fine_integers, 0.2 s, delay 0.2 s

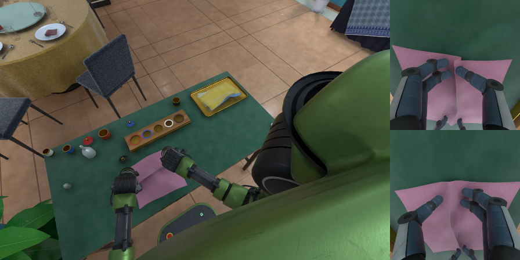R 404 -97 17, -1 -1 -100, -100 5 1, 33, tips 0 -32 145, 12 21 146, -12 16 146. L 411 103 14, -2 0 -100, 100 -5 -2, 8, tips 0 10 139, 12 -19 143, -12 -12 142. Base. Head -32 60. Camera 87 -35 902, 42 -27 -87, -53 -85 0
40424,-9694,1717,21581,-22654,-80,3310,0,-3174,14493,1151,2088,14577,-1152,1605,14560,41130,10274,1404,-22647,-21581,215,803,0,973,13855,1151,-1919,14299,-1152,-1161,14192,0,0,0,-5589,10470

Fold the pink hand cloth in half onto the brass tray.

40378,-9728,1457,21570,-22624,-120,627,0,-2212,14532,1152,1668,14634,-1152,1621,14600,41220,10240,1380,-22654,-21591,210,0,0,-110,13655,1151,-469,14072,-1152,26,13953,20,-18,-2,-5569,10472
